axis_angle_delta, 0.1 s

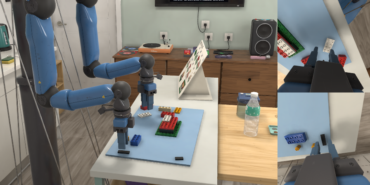R 388 -221 49, 0 0 -100, 6 -100 0, 30. L 394 151 68, 0 -1 -100, -74 67 -1, 40. Base. Camera 783 -1384 700, -25 91 -33, 96 26 -2

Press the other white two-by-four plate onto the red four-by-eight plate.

right position: 0.0 0.0 0.0
left position: -1.5 1.1 -1.6; rotation: 0.12 0.05 -0.99 5.5
base: 0.0 0.0 0.0
